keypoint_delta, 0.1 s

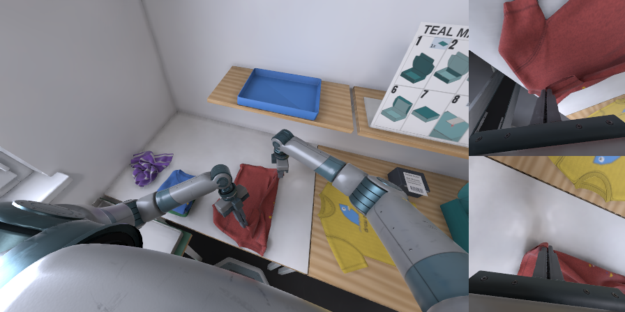R 237 754 461, 17 99 -1, -8 0 -100, 3. L 39 747 216, 33 87 -37, 75 0 66, 3. Base. Head 18 52. Camera 1594, 0 79 61, 100 0 0

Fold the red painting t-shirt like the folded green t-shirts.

R490506507505499492502499502 L497511502500502503493502497 B500500500
